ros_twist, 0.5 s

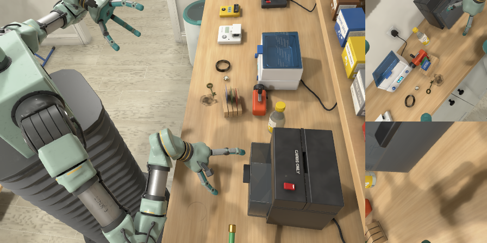R 396 -414 80, 57 -34 -75, -65 38 -66, 142, tips 0 -91 141, 78 45 142, -78 45 142. L 401 20 387, 36 -81 -46, -93 -35 -11, 142, tips 0 82 147, 71 -41 147, -71 -41 147. Camera 140 -750 918, 25 54 -80, 80 -59 -14

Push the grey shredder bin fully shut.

right_twist: {linear: {x: 0.058, y: -0.058, z: -0.014}, angular: {x: 0.00, y: 0.00, z: 0.00}}
right_gripper: {position: 0.142}
right_thumb: {thumb_x: 0.000, thumb_y: 0.008, thumb_z: 0.005}
right_index: {index_x: -0.009, index_y: -0.006, index_z: 0.005}
right_middle: {middle_x: 0.009, middle_y: -0.005, middle_z: 0.005}
left_twist: {linear: {x: 0.000, y: 0.000, z: 0.000}, angular: {x: 0.00, y: 0.00, z: 0.00}}
left_gripper: {position: 0.142}
left_thumb: {thumb_x: 0.000, thumb_y: 0.000, thumb_z: 0.000}
left_index: {index_x: 0.000, index_y: 0.000, index_z: 0.000}
left_middle: {middle_x: 0.000, middle_y: 0.000, middle_z: 0.000}
